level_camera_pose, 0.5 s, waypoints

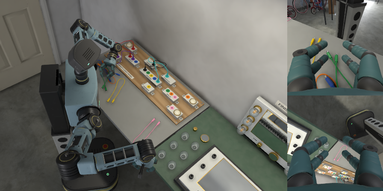R 88 1197 517, 3 99 13, -97 0 24, 31, tips 19 -24 131, 19 24 131, -19 24 131, -19 -24 131. L -169 1404 1259, -29 38 -88, -95 0 31, 31, tips 19 23 131, 19 -24 131, -19 -24 131, -19 24 131. Base. Camera 1500, 6 79 61, 100 -7 0
R522799379503599513403500524031t500500500i500500500m500500500r500500500 L458851565471538412405500531031t500500500i500500500m500500500r500500500 B500500500

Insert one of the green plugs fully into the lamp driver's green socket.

Ri500501500 L458858565464526411407500537031
